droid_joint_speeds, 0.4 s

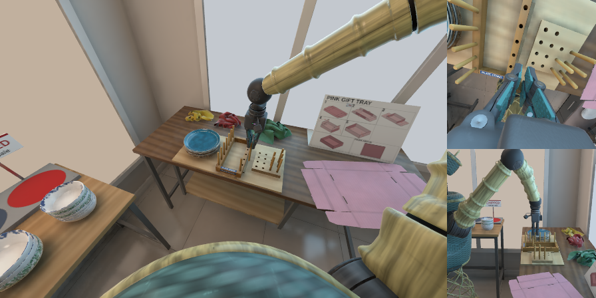R joints 153 31 20 122 -51 -51 75, 609 -240 174, 0 -2 -100, -52 -86 1, 9. Torso joints 557. Base. Head -11 43. Camera 132 -16 611, 72 -14 -68, -19 -98 0

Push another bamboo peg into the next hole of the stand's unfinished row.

[-0.06, -0.11, 0.07, 0.02, 0.02, 0.08, 0.10, 1.00, -0.002, 0.000, 0.000, 0.000, 0.00, 0.00]
